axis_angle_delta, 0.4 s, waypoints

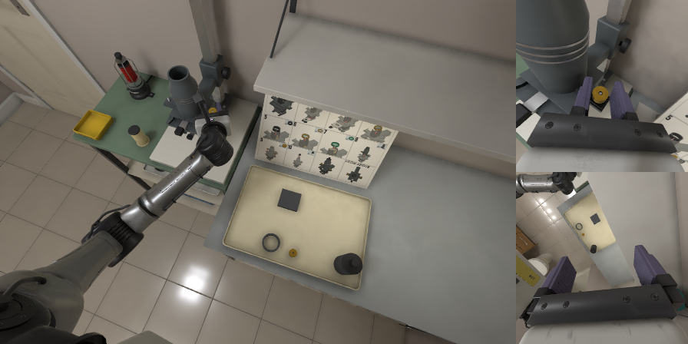R 554 18 711, 6 15 -99, 97 -23 2, 94. L 588 342 220, 79 53 -31, 56 -83 0, 31. Base. Head 24 66. Camera 214 24 817, 37 17 -91, 41 -91 0

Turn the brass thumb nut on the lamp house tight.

right position: 0.0 0.1 0.0
left position: 0.5 0.4 0.0; rotation: 0.04 0.01 1.00 12.3
base: 0.0 0.0 0.0
